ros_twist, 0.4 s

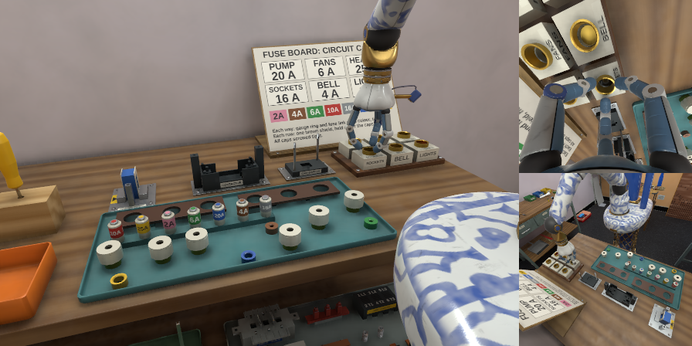R 591 -58 68, 0 0 -100, -66 75 1, 33, tips 0 -24 147, 21 12 146, -21 12 147. Base. Camera -110 384 371, 88 -21 -43, -24 -97 -4

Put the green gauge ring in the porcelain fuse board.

twist: {linear: {x: -0.022, y: 0.012, z: 0.070}, angular: {x: 0.00, y: 0.00, z: 0.06}}
gripper: {position: 0.032}
thumb: {thumb_x: 0.000, thumb_y: 0.003, thumb_z: 0.000}
index: {index_x: 0.000, index_y: 0.000, index_z: 0.000}
middle: {middle_x: 0.003, middle_y: 0.000, middle_z: 0.000}
cmd_vel: {linear: {x: 0.000, y: 0.000}, angular: {z: 0.000}}
